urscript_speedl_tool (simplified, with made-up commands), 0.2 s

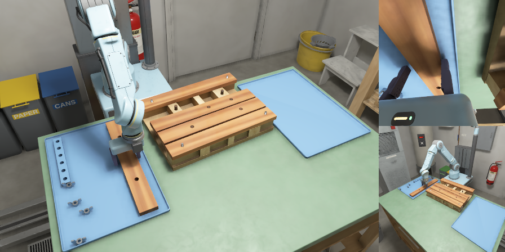R -176 791 681, 0 100 0, 91 0 41, 67. Base. Camera 821, 0 69 72, 100 0 0

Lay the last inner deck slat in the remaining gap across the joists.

speedl(in_tool([0.000, -0.001, 0.002, 0.00, 0.00, 0.00]), a=5)
rq_move(158)
set_base([0.000, 0.000, 0.00])
